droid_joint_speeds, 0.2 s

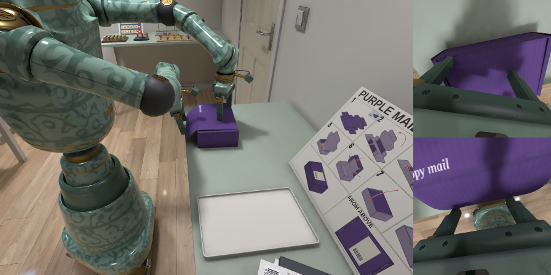R joints 76 9 -99 99 86 -101 129, 407 22 32, 21 -2 -98, -4 -100 1, 90. L joints 100 0 -122 57 132 -75 46, 572 24 84, 1 -2 -100, -45 -90 1, 109. Torso joints 310. Base. Camera 432 -745 505, 7 81 -58, 100 -9 -1

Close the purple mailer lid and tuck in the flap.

[-0.07, -0.01, -0.18, 0.12, -0.61, -0.01, 0.30, 0.18, 0.01, 0.06, 0.02, 0.08, -0.03, 0.07, -0.01, 0.00, 0.000, 0.000, 0.000, 0.00]
